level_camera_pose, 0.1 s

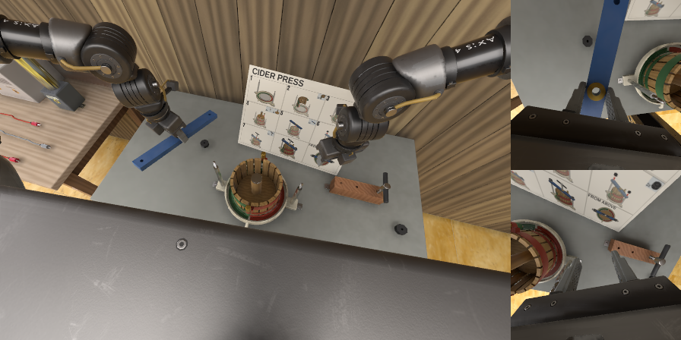R 226 514 300, 7 98 18, 96 -11 24, 55. L -245 513 387, 8 99 13, 80 1 -59, 36. Base. Camera 1496, 0 89 46, 100 0 0
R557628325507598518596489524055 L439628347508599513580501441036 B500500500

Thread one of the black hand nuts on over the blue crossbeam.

R570629324506599515591489540055 L446625345512599509569499428026
